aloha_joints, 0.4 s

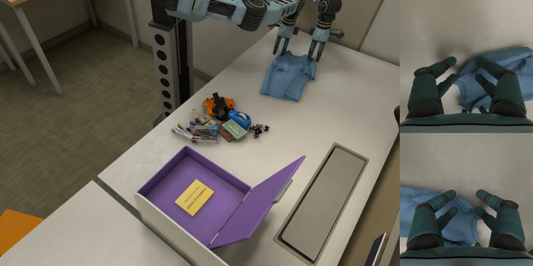R joints 73 -22 -98 55 -100 83 159, 382 165 784, -5 -6 -100, -16 99 -5, 34, tips 19 -25 131, 19 25 131, -19 25 131, -19 -25 131. L joints 72 42 -89 82 -97 70 -48, 539 194 784, 6 -14 -99, 3 -99 15, 34, tips 19 25 131, 19 -25 131, -19 -25 131, -19 25 131. Torso joints 653. Base. Camera 611 -1036 1563, -31 56 -77, 88 48 0
[1.262, 0.731, -1.551, 1.428, -1.701, 1.217, -0.843, 0.30, 0.019, 0.025, 0.131, 0.019, -0.025, 0.131, -0.019, -0.025, 0.131, -0.019, 0.025, 0.131, 1.271, -0.375, -1.710, 0.951, -1.748, 1.453, 2.773, 0.31, 0.019, -0.025, 0.131, 0.019, 0.025, 0.131, -0.019, 0.025, 0.131, -0.019, -0.025, 0.131, 0.653, 0.000, 0.000, 0.000]

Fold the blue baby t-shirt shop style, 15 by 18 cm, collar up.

[1.264, 0.740, -1.549, 1.431, -1.697, 1.220, -0.851, 0.32, 0.019, 0.026, 0.131, 0.019, -0.026, 0.131, -0.019, -0.026, 0.131, -0.019, 0.026, 0.131, 1.273, -0.387, -1.708, 0.939, -1.746, 1.455, 2.771, 0.32, 0.019, -0.026, 0.131, 0.019, 0.026, 0.131, -0.019, 0.026, 0.131, -0.019, -0.026, 0.131, 0.653, 0.000, 0.000, 0.000]
